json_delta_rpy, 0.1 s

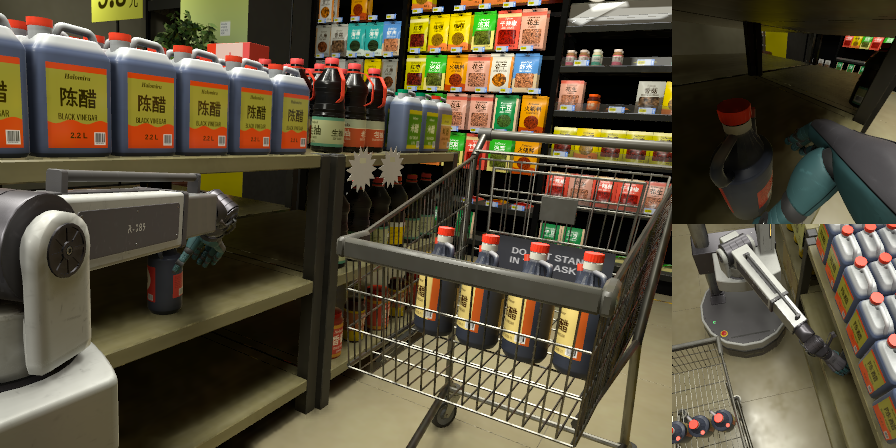R 648 406 602, -25 48 -84, 90 42 -2, 93, tips 15 -10 122, 22 103 119, 4 105 123, -12 106 120, -28 102 98. Camera -180 -579 966, 82 54 -19, 56 -82 7

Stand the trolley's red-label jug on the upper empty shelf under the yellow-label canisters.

{"arm": {"position": {"x": 2.7, "y": -21.9, "z": 3.8}}}
